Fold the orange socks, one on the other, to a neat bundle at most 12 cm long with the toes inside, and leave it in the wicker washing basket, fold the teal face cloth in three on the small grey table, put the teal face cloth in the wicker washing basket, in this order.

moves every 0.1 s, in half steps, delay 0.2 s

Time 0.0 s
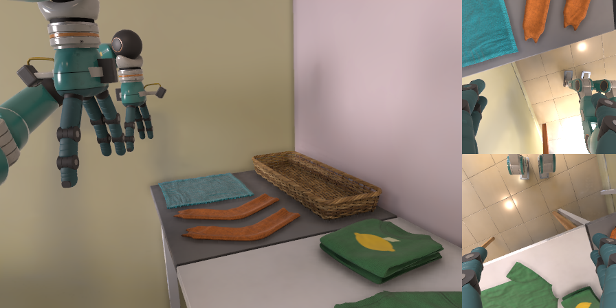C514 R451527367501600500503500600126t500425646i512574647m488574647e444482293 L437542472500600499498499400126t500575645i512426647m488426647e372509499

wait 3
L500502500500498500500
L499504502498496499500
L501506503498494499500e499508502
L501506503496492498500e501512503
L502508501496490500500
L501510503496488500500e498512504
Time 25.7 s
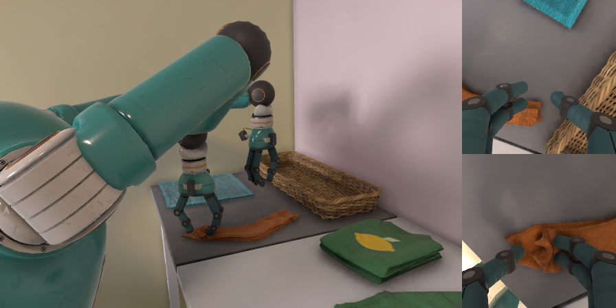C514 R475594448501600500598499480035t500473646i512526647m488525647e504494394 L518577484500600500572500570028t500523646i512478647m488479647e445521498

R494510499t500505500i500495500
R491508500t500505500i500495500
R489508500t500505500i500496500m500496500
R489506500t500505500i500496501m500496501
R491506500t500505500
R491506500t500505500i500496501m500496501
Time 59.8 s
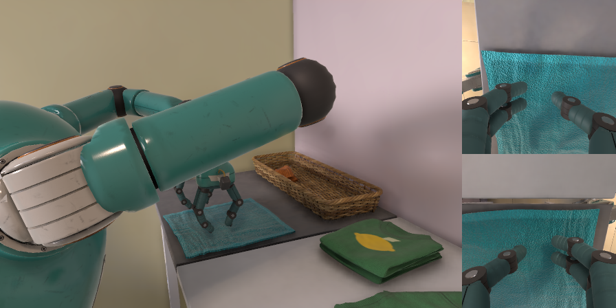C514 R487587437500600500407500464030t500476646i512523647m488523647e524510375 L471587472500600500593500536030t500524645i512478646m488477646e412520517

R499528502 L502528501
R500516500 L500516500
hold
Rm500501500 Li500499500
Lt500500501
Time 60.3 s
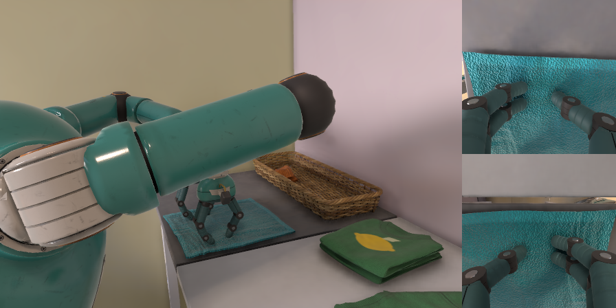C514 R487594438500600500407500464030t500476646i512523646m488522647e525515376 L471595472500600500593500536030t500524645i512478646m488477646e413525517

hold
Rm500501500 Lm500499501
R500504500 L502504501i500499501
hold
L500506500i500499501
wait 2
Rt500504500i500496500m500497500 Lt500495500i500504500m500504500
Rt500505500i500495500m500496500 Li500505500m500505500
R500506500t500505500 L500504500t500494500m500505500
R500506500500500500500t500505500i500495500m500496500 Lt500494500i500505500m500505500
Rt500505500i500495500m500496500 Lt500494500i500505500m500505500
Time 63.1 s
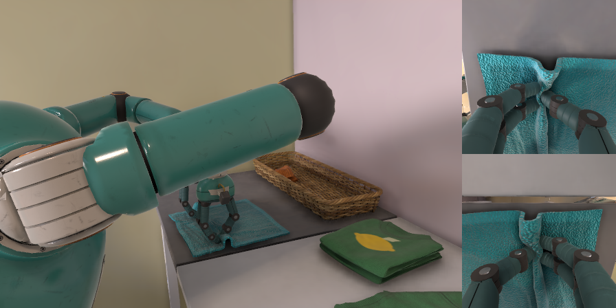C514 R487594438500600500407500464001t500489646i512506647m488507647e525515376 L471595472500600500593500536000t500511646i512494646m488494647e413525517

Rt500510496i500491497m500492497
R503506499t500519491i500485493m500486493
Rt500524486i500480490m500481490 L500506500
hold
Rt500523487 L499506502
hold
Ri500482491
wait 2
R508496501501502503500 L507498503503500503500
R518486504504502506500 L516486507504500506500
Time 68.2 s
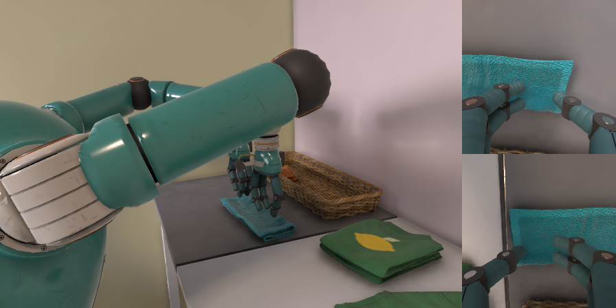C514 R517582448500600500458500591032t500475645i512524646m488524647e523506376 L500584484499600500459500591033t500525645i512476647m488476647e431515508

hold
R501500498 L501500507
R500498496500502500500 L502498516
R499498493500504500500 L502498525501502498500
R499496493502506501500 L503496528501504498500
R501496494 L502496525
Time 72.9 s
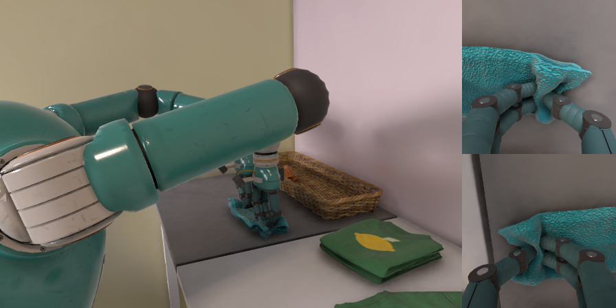C514 R517593450500600500463500593003t500489645i512509646m488509646e523513379 L505594482500600500459500591005t500513645i512491645m488491645e436521506

R509454509 L507454508m500515493
R516442518502502495500t500521489 L516440518502502495500
R524436529507502490500 L526436529506504492500
R536436543508504486500e478470523 L538436542510508487500
R547440552510506483500e473472530 L550442549512510483500
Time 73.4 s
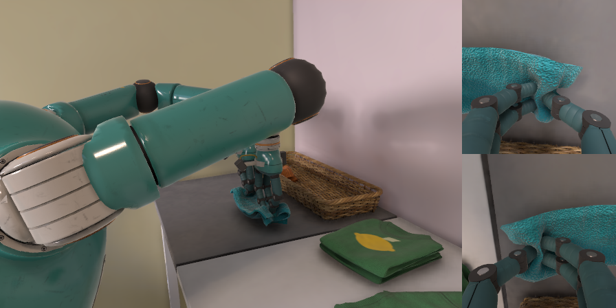C514 R519582453503600501464500593003t500489644i512509646m488509646e522509379 L508583485503600501460500592004t500512644i512490645m488491645e436517505

R557452554512506479500 L561452554514510480500
R566464552513504477500 L569464551513508477500
R578482546513504477500 L579480544510506478500
R587496541513502477500 L587496540510504478500
R592508535510500478500e489526524 L592510535510502478500
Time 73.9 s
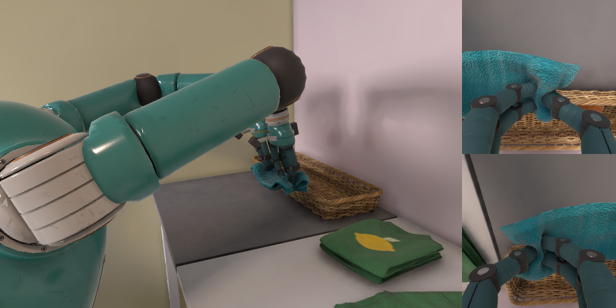C514 R533569466518598509468497595003t500489644i512509646m488510646e516505386 L522570497518598510467496594004t500512644i512490645m488491645e438513503

R592516531509500480500e488532525 L592518531507502479500
R579528525510500483500e494536524 L581530524506502483500
R563540520508500486500 L564540518505500485500
R544550514504500491500 L544550514
R526554510502500495500 L526556510502500495500
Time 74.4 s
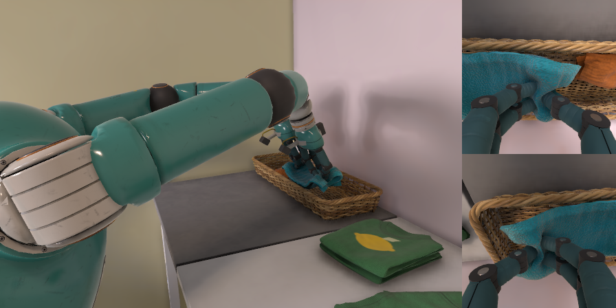C514 R556571475535592518468494595002t500490644i512509646m488510646e513513393 L546573507535592516469495595004t500511644i512490645m488491645e451520492

R513556506 L514558504
R508552501500500500500 L505554502
R502542501 L504542502500500500500
R501532498499500502500i500485493 L501532503499500502500t500480490i500514494m500515493
R502520496t500512494i500492496m500491496 L499520502t500488494i500508497m500508496
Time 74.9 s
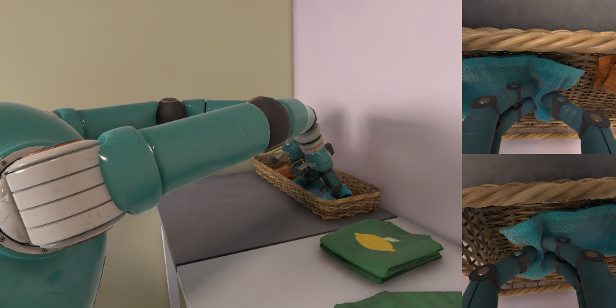C514 R564587477539590520468493594002t500490644i512509646m488510646e512524397 L553588509539590518468495595004t500511644i512490645m488491645e456529487

R502512496t500497499i500505499m500505499 L498514504t500503499i500495500m500495500
R501508494t500486501i500515501m500514501 L498510505t500513501i500486502m500486501
R501508492t500484501i500516501m500516500 L497510507t500515501i500484502m500484501
R503506493t500484502i500516502m500514501 L497508507t500515502i500483503m500486501
R502504495t500488501i500514502m500506501 L498508505499500502500t500511501i500483503m500494501
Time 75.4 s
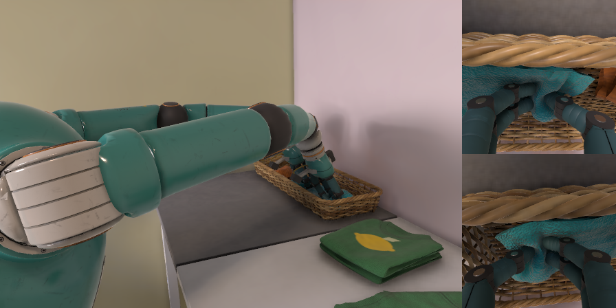C514 R564590476538590520468493594015t500483644i512515645m488517646e513527397 L553591510539590518468495595016t500518645i512487644m488483646e457532485

R502504495t500491501i500512502 L499510506i500484502m500498500
R503506493m500499500 L500510504i500485503
R503502493t500497500i500506501 L498506504i500492503m500501500
R501498494t500505499i500498500m500496499 L497502503t500494499i500501501m500504499
R498486495t500512498i500491499m500493498e503480493 L495490502t500488497i500507500m500508498
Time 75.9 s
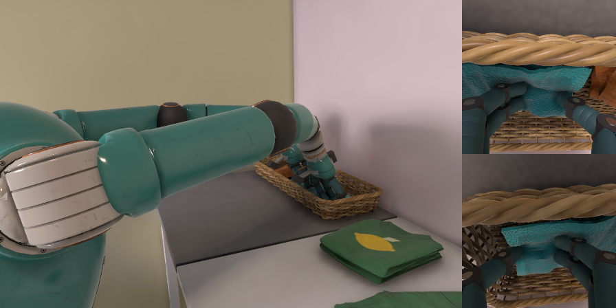C514 R564590474538590520468493594039t500470646i512527646m488526647e515526395 L552591512539590517468496595038t500531646i512476645m488474647e457532485

R495472496t500518495i500486497m500489497e501470492 L493476501t500483495i500511498m500512497
R491454496t500515496i500487497m500489497 L489456500t500488497m500509498
R485446493t500494502i500504501m500505501 L484446497t500505502i500494501m500494501
R476436489499500502500 L474436495501500503500m500491502
R463442481498500505500 L459442493499500506500t500510503
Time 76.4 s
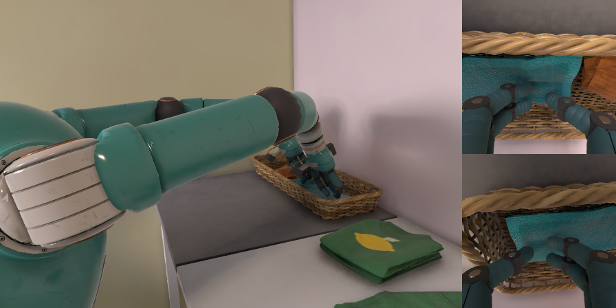C514 R563583473538590520468493594012t500486641i512516644m488515644e516520392 L550584512538591517468495595014t500515642i512485644m488485644e455529489

R448450474496500509500t500487501i500512501m500513501 L442448491497500507500t500513501i500487501m500487501
R433456468495500511500t500485500i500514500m500515500e508446464 L425454490496500509500t500515501i500485501m500485501e442454551
R422460460492500512500m500513500e505444460 L413458489497500512500e435454545
R417462456492500512500t500493500i500508500m500508500e505452460 L407462486495500515500t500507500i500493500
R424470459494500513500e504464467 L414470487495500515500
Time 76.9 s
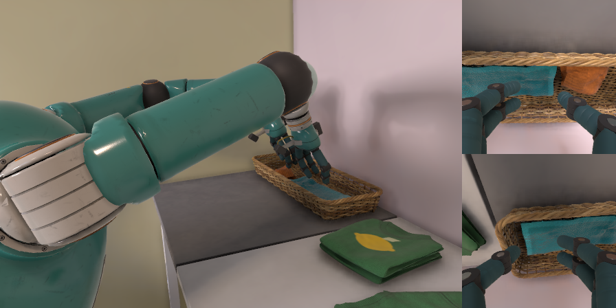C514 R549568466533593517468494594050t500465645i512533646m488533646e518507384 L535570510533593516468495595051t500535646i512467647m488467647e443517499

R436472467494502513500e500470476 L428472489495500511500
R452480476 L448480494497500507500
R469488486496500505500 L465488495498500505500
R485496493 L484496497
L496498498499500502500
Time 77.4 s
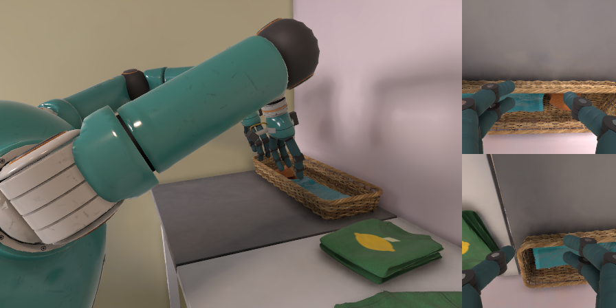C514 R532561457525596513469496595059t500461646i512538646m488538646e519496375 L516563507524596513469495595060t500539646i512462647m488462647e428509508

R500500500499500502500
hold
hold
hold
hold
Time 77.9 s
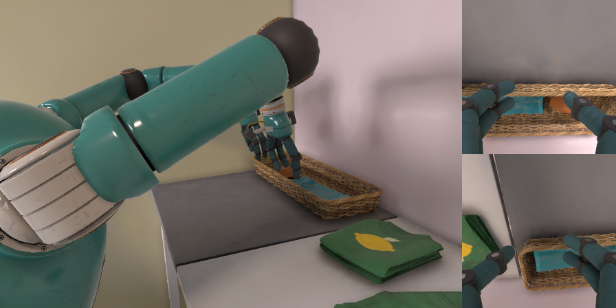C514 R531561456523597512469496595059t500461646i512538646m488538646e519496375 L514562507523596513469495595060t500539646i512462647m488462647e427509509

hold
hold
hold
hold
hold
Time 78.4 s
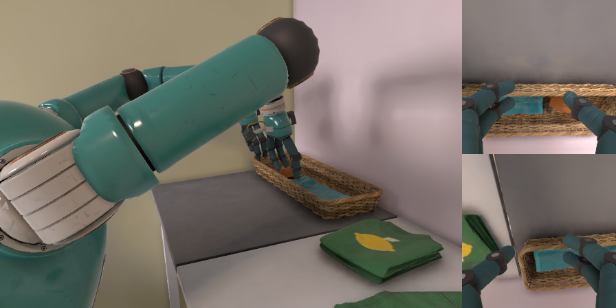C514 R531561456523597512469496595059t500461646i512538646m488538646e519496375 L514562507523596513469495595060t500539646i512462647m488462647e427509508

hold
hold
hold
hold
hold
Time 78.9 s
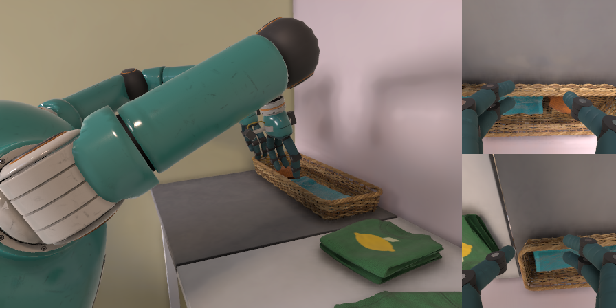C514 R531561456523597512469496595059t500461646i512538646m488538646e519496375 L514562507523596513469495595060t500539646i512462647m488462647e427509508

done
